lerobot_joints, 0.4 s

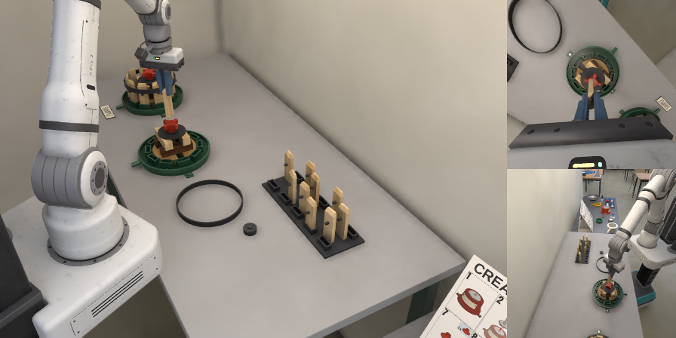R joints -28 26 104 0 50 6, 519 240 226, 0 -1 -100, -38 93 -1, 8. Torso joints 548. Base. Camera -313 -759 896, 62 51 -60, 62 -78 -2
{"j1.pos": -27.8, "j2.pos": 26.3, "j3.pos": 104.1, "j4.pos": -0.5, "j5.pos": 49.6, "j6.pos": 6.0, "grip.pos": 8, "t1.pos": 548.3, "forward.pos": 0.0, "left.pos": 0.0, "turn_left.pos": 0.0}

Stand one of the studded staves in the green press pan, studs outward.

{"j1.pos": -35.3, "j2.pos": 33.4, "j3.pos": 99.8, "j4.pos": -0.1, "j5.pos": 46.7, "j6.pos": 23.3, "grip.pos": 0, "t1.pos": 548.2, "forward.pos": 0.2, "left.pos": 0.0, "turn_left.pos": 0.0}
